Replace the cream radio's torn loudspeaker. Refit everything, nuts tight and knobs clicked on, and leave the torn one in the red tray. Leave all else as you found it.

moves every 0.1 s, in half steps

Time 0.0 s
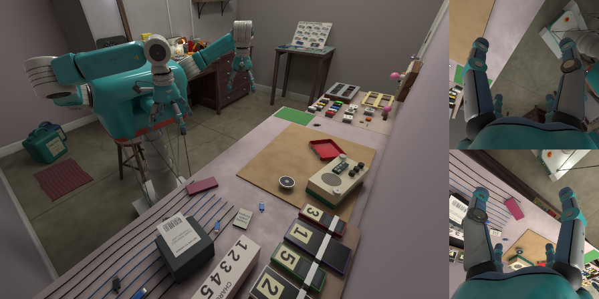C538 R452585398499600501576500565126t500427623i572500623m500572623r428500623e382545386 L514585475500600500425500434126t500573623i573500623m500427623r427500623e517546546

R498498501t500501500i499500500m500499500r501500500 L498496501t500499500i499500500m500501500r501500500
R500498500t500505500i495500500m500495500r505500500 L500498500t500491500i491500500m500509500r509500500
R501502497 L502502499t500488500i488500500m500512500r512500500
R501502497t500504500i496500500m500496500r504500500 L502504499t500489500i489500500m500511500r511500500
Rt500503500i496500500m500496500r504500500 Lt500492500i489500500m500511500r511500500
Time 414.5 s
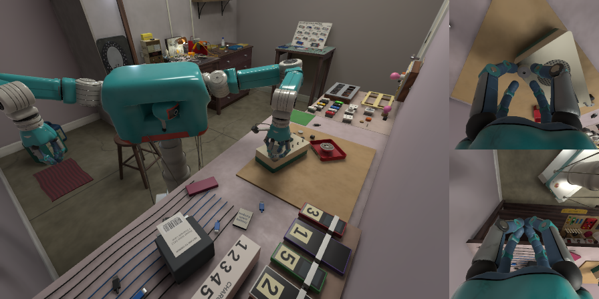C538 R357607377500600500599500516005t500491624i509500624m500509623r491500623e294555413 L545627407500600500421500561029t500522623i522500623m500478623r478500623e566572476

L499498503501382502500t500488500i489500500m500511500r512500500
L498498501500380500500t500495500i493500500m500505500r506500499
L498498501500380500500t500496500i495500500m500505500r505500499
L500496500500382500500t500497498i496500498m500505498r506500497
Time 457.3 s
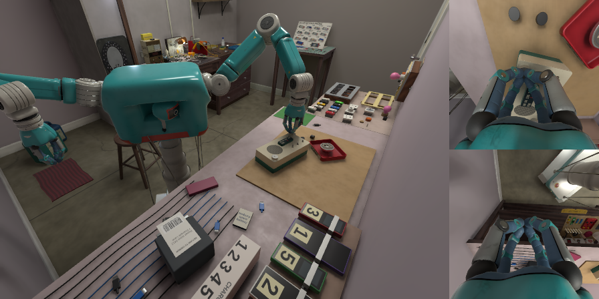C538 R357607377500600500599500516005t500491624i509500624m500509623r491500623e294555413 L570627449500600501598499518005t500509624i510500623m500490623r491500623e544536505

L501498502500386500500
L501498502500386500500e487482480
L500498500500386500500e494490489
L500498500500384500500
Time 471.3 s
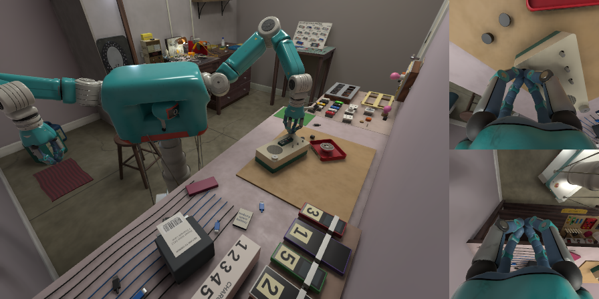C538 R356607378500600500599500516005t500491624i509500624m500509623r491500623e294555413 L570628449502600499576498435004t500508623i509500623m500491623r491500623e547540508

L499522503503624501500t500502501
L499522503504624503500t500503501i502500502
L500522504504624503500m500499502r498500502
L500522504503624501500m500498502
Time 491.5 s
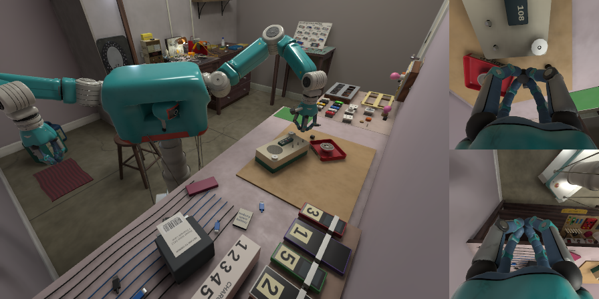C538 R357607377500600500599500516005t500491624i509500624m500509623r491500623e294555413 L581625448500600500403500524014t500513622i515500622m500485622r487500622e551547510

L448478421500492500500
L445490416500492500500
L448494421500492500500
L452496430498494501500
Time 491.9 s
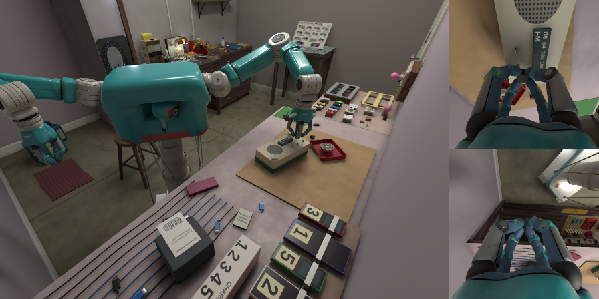C538 R357607377500600500599500516005t500491624i509500624m500509623r491500623e294555413 L570623431501600501402500518014t500513622i515500622m500485622r487500622e558553501

L466496452498496501500
L480496474
L493498490500498500500
hold
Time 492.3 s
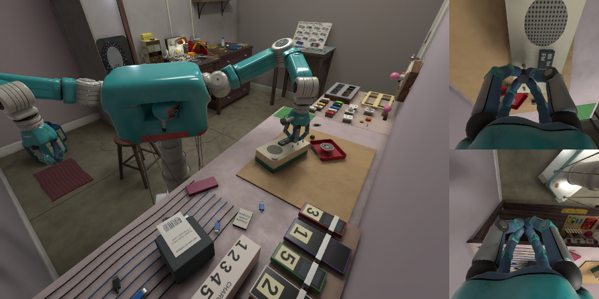C538 R357607377500600500599500516005t500491624i509500624m500509623r491500623e294555413 L566623425500600500401500516014t500513622i515500622m500485622r487500622e561557496

hold
hold
hold
L499506503
L499514503
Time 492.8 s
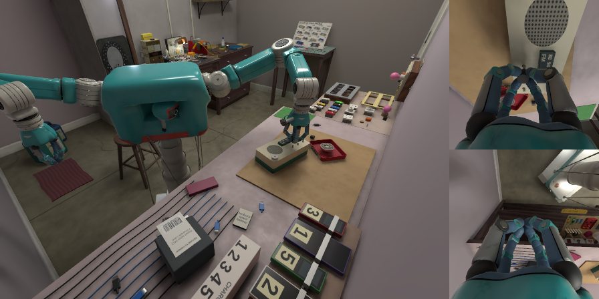C538 R357607377500600500599500516005t500491624i509500624m500509623r491500623e294555413 L567624425500600500401500516014t500513622i515500622m500485622r487500622e561557496

L499516503
L499514503498500501500t500491495i490500495
L501512502
L501512502
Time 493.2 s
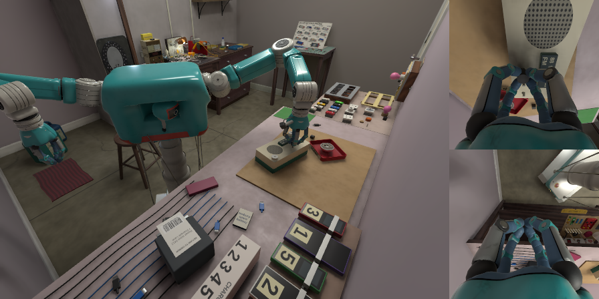C538 R357607377500600500599500516005t500491624i509500624m500509623r491500623e294555413 L567627426500600500401500516014t500513622i515500622m500485622r487500622e561558496

L500514500
L498516501
L500510500m501511494
L500504500m501511494
Lt500490495i488500495m501513494r514500493
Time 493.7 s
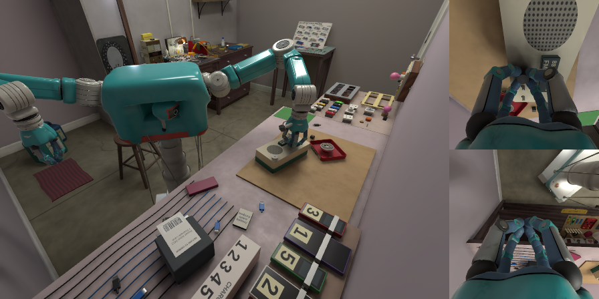C538 R357607377500600500599500516005t500491624i509500624m500509623r491500623e294555413 L566630426500600500401500516014t500512622i515500622m500485622r487500622e561558496

Lt500489493i486500493m501515492r515500491
Lt500488492i484500492m501517491r517500490
Lt500488493m501517491
Lt500485491i480500489m501521488r521500487
Lt500476483i468500476m501533475r532500474
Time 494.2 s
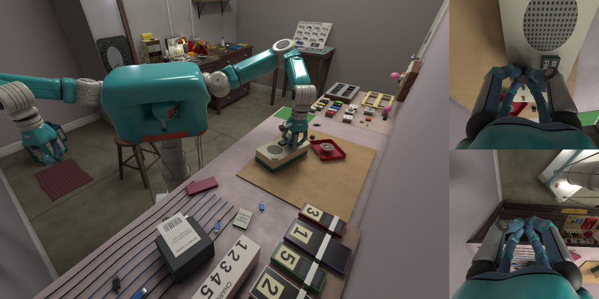C538 R357607378500600500599500516005t500491624i509500624m500509623r491500623e294555413 L566630426500600499401500516013t500512621i515500622m500485622r488500621e561558496

Lt500472478i463500468m501538467r537500466
Lt500472477m501538467r537500465
Li463500468m501537467
Lm501537467
Lm501537467
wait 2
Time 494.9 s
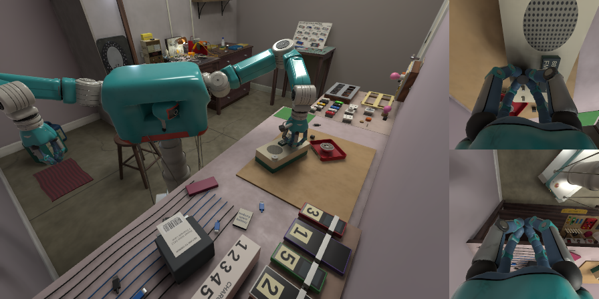C538 R357607377500600500599500516005t500491624i509500624m500509623r491500623e294555413 L566630426500600499401500517012t500511621i514500621m500486622r488500621e561558496

L500512500
L500520500
L501526502
L501530502t500473479i463500466m500538466
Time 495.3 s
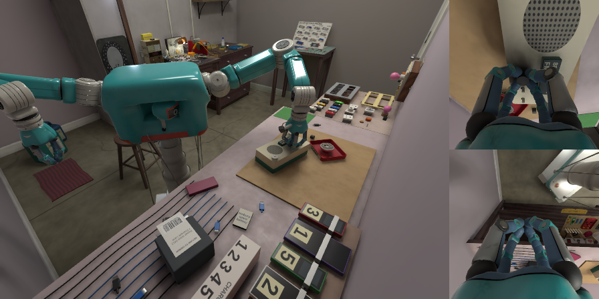C538 R356607378500600500599500516005t500491624i509500624m500509623r491500623e294555413 L566631426501600499401501517011t500511621i514500621m500486621r489500620e561559496

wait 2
L500526500
L500524500
L500512500
L500498500
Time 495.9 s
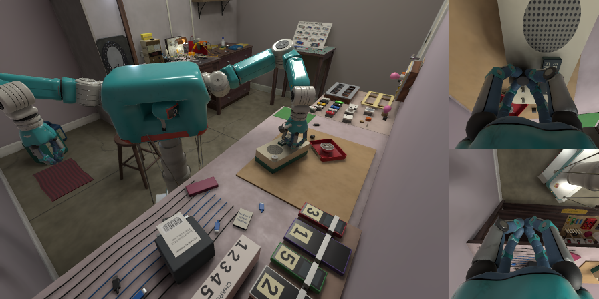C538 R356607378500600500599500516005t500491624i509500624m500509623r491500623e294555413 L566631426501600499401501516011t500511621i514500621m500486621r489500620e561559496

L500490500
L500484500
L500484500
hold
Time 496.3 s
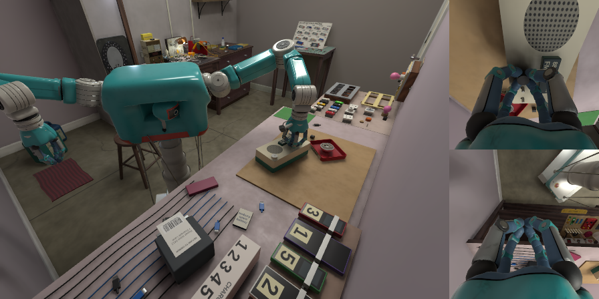C538 R357607377500600500599500516005t500491624i509500624m500509623r491500623e294555413 L566630426500600500401500516012t500512621i514500621m500486621r488500621e561558496

L501490502
hold
Lt500472477m500536468
hold
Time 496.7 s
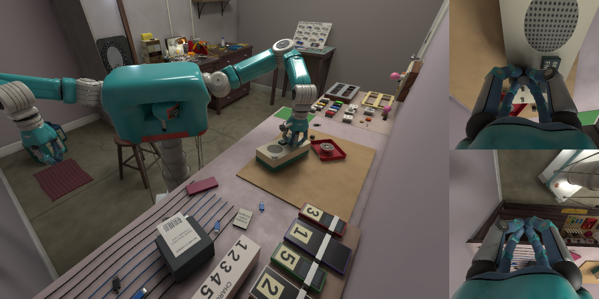C538 R357607377500600500599500516005t500491624i509500624m500509623r491500623e294555413 L567630426500600500401500516012t500512621i513500621m500486621r488500621e561558496

hold
L498504501t500474480i466500471m500534472r535500469
L498512501t500475481i467500473m500533474r534500471
L499512503t500476483i468500475m500532476r533500473
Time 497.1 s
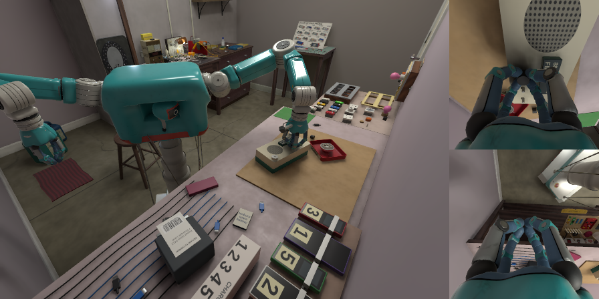C538 R357607377500600500599500516005t500491624i509500624m500509623r491500623e294555413 L567631426500600499401500516012t500512621i514500621m500486621r488500621e561559496

L499506503t500477484i469500476m500531477r532500475
Lt500478484i470500477m500530478r531500476
hold
Lt500478485i470501478m500529479r530501477
hold
Lt500483490i477501485m500523486r524501484
L499504503t500494497i491500496m500509496r509500496
L499502503t500501500i501500500m500499500r499500500
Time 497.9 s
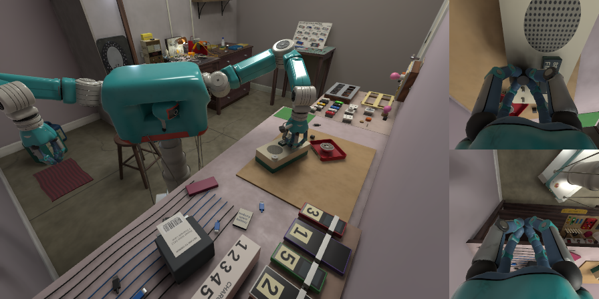C538 R357607377500600500599500516005t500491624i509500624m500509623r491500623e294555413 L567631426500600499401500516014t500513622i515500622m500485621r487500622e561559496

L499502503t500502500i502500500m500498500r498500500
L499500503t500503500i502500500m500498500r498500500
Lt500503500i503500500m500497500r497500500
Lt500507501i507500501m500493501r492500501
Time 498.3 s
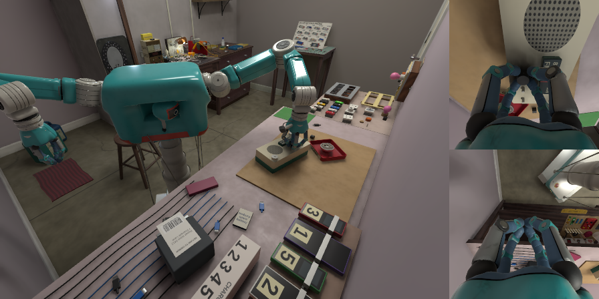C538 R357607377500600500599500516005t500491624i509500624m500509623r491500623e294555413 L567631426500600499401500516020t500516622i518500622m500482622r484500622e561559496

Lm500493501
L500496500t500505501i504500501m500496501
L500492500
L499486503r497500501
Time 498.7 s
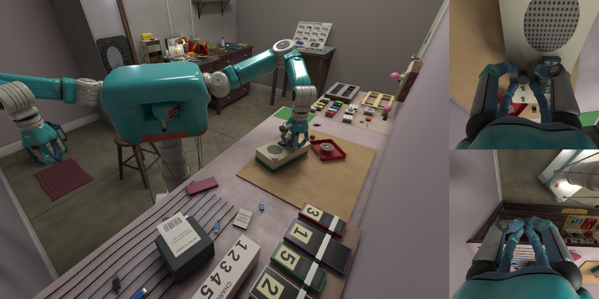C538 R357607377500600500599500516005t500491624i509500624m500509623r491500623e294555413 L567630426500600500401500516031t500522623i523500623m500477623r478500622e561559495

L502474508t500501500
L504464516
L512468536500498500500
L519478562
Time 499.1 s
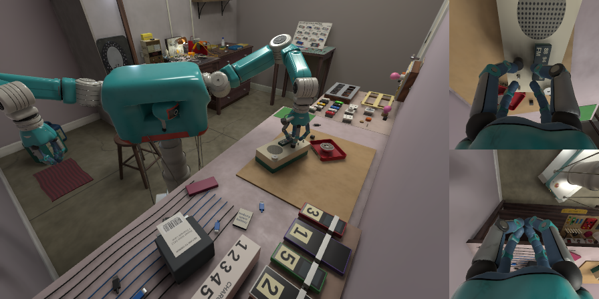C538 R357607377500600500599500516005t500491624i509500624m500509623r491500623e294555413 L568624431500600500401500516032t500523623i523500623m500477623r477500623e559554500

L525488582500496500500e460456557
L528494593
L529500595500496500500
L531504594502496499500
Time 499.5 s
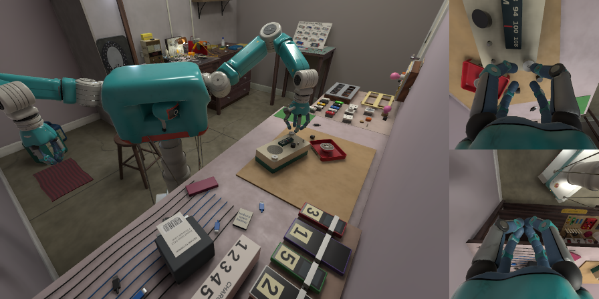C538 R357607377500600500599500516005t500491624i509500624m500509623r491500623e294555413 L574624451500600499401500513032t500523623i523500623m500477623r477500623e549545512

L527518587
L525534579500498500500
L520548564500496500500
L514552549
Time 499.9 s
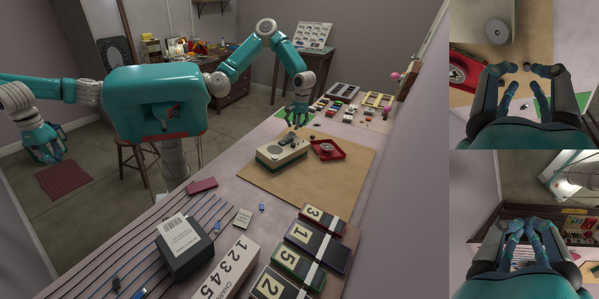C538 R357607377500600500599500516005t500491624i509500624m500509623r491500623e294555413 L579632466500600499401500511032t500523623i523500623m500477623r477500623e543542517

L509538531
L507520517
L501508506
hold
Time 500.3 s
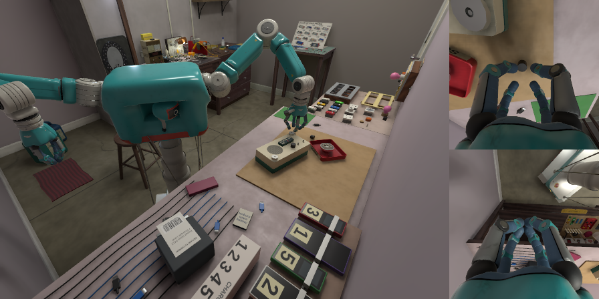C538 R357607377500600500599500516005t500491624i509500624m500509623r491500623e294555413 L580637470500600500401500511032t500523623i523500623m500477623r477500623e544542517

L500498500
hold
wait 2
L501506497
L503518496
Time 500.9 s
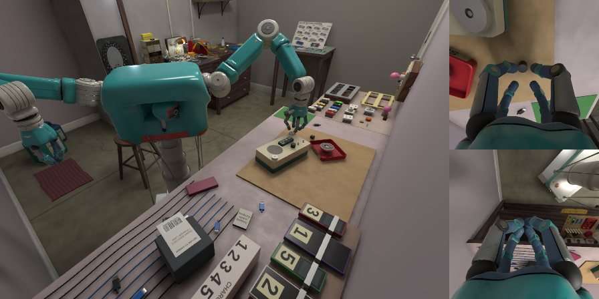C538 R357607377500600500599500516005t500491624i509500624m500509623r491500623e294555413 L580638469500600500401500511032t500523623i523500623m500477623r477500623e545542517

L505528497
L504534498
L500528500
L499516503
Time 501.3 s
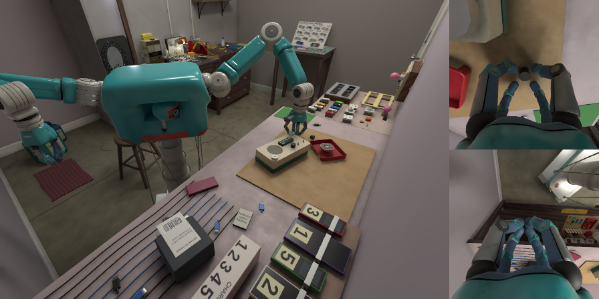C538 R357607377500600500599500516005t500491624i509500624m500509623r491500623e294555413 L581645469500600500401500511032t500523623i523500623m500477623r477500623e548545514

L499506503
hold
L500498500
hold
Lt500495500i496500500m500503501r504500500
Li495500500m500510501r510500500
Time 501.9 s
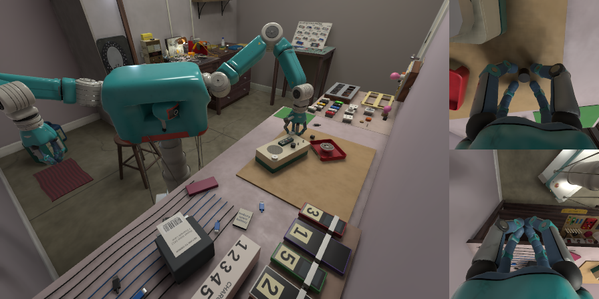C538 R357607377500600500599500516005t500491624i509500624m500509623r491500623e294555413 L581645469500600500401500511031t500522623i522500623m500477623r477500623e548545513

Lt500495500i495500500m500507500r505500500
Lt500495500i495500500m500506500r506500500
Lt500495500i495500500m500504499r504500500
Lt500499499i498500499r502500499
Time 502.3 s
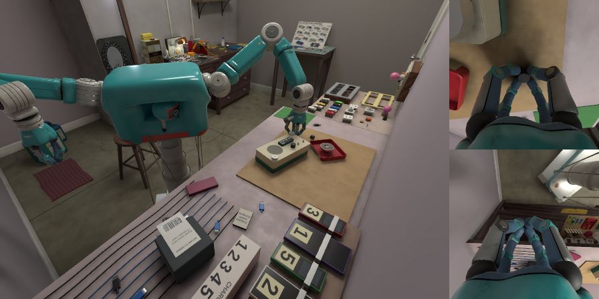C538 R357607377500600500599500516005t500491624i509500624m500509623r491500623e294555413 L581645469500600500401500511018t500516624i517500623m500484624r484500624e548545513

Lt500495497i492500496m500510495r509500496
Lt500489494i485500492m500517491r515500491
L500496500t500487493i482500490m500520489r518500490
L500488500m500518489
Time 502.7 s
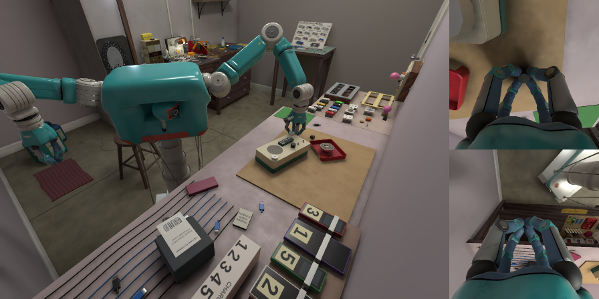C538 R357607377500600500599500516005t500491624i509500624m500509623r491500623e294555413 L581645469500600500401500511014t500515622i515500622m500487623r487500622e548545513

L500478500m500518490r516500491
L499458494
L495438482
L494426467e489494513
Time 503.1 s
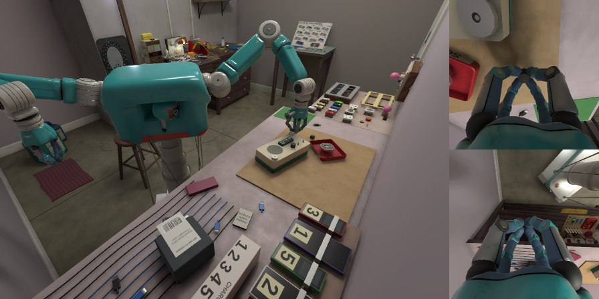C538 R357607377500600500599500516005t500491624i509500624m500509623r491500623e294555413 L581637467500600500401500511014t500515622i515500622m500487622r487500622e546543516

L490426451501502502500
L487440432501504502500
L484458418500504500500
L481476408500504500500
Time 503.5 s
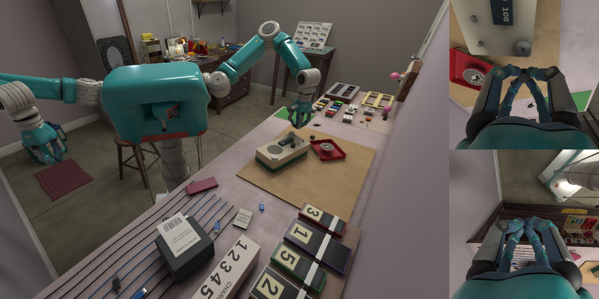C538 R357607377500600500599500516005t500491624i509500624m500509623r491500623e294555413 L578624453500600500401500513014t500515622i515500622m500487622r487500622e548544513

L480488405500504500500
L481496411500504500500
L483496423
L488496447500502500500
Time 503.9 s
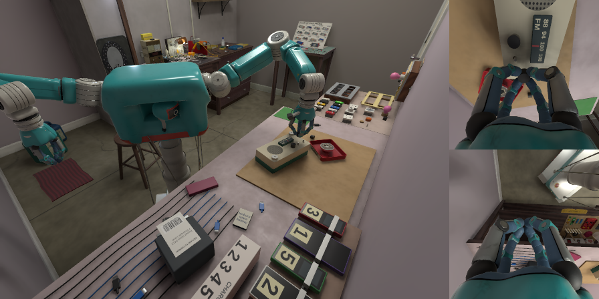C538 R357607377500600500599500516005t500491624i509500624m500509623r491500623e294555413 L574623434500600501401500515014t500515622i515500622m500487622r487500622e557553502

L494496471
L497498490497502499500i482501490m501518490r515501492
hold
hold
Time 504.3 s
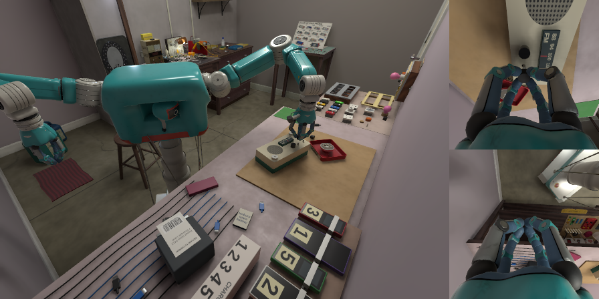C538 R357607377500600500599500516005t500491624i509500624m500509623r491500623e294555413 L573623430500600500401500517014t500515622i515500622m500487622r487500622e559555499

L501498502
hold
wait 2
L501506502i483501490m501518489r515501491
L504514503502502499500i483501490m501518490r515501492
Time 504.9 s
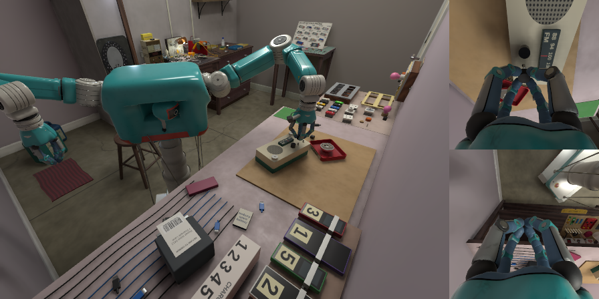C538 R357607377500600500599500516005t500491624i509500624m500509623r491500623e294555413 L573623430500600500401500517014t500515622i515500622m500487622r487500622e559555499

L502516504i483501490m501518490r515501492
L501514502i483501491m501518490r515501492
L501514502i483501490m501518489r515501491
L500512500i483502490m501518489r515502491
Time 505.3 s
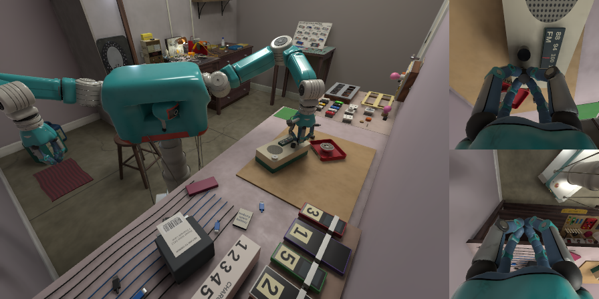C538 R357607377500600500599500516005t500491624i509500624m500509623r491500623e294555413 L574627430500600501402500517014t500515622i515500622m500487622r487500622e560556499

L500514500i483502490m501518489r515502491
L499516503t500487493i483502491m501518490r515502492
L499510503i483502491m501517490r515502492
L501504502i483502491m501517490r515502492
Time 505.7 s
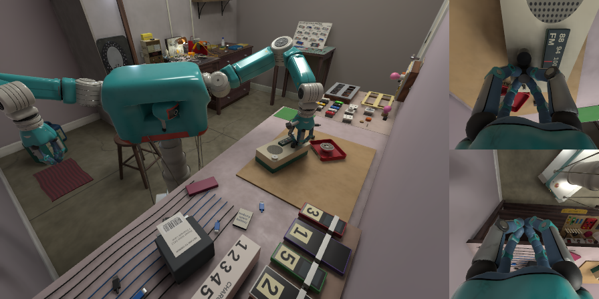C538 R357607377500600500599500516005t500491624i509500624m500509623r491500623e294555413 L574630430501600500402501517014t500515622i515500622m500487622r487500622e560556498

Li483502490m501518490r515502492
L501504502501500502500i483502490m501517490r515502492
Li483502490m501517490r515502492
Li483502491m502517490r515502492
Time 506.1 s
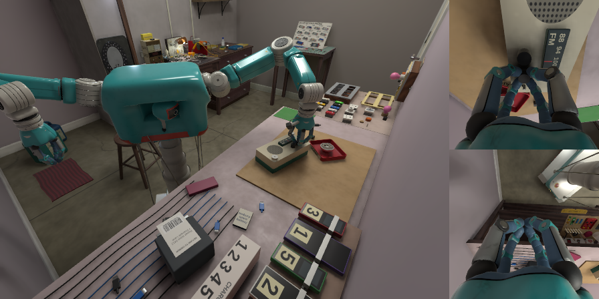C538 R357607377500600500599500516005t500491624i509500624m500509623r491500623e294555413 L574630430500600500402500517014t500515622i514500622m500487622r487500622e560556498

Lt500484490i479502487m501522486r519502488
Lt500475483i468502475m501533473r531502476
Lt500471477i462501466m501538464r536501467
Li462501466m501538464r536501468
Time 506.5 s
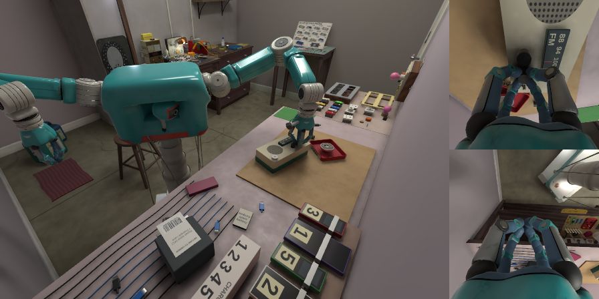C538 R357607377500600500599500516005t500491624i509500624m500509623r491500623e294555413 L574630430500600500402500517012t500514622i514500621m500488622r488500621e560557498

Li463501466m501538464r536501467
Li463501467m501538464r536502468
Li463501467m501538464r536502468
Li463501467m501538464r536502468
Li463502467m501538464r536502468
L501504502i463502467m501538464r536502468
L501512502i463502467m501538464r536502468
L501520502i463502467m501538464r536502468
L501526502i463502467m501538464r536502468
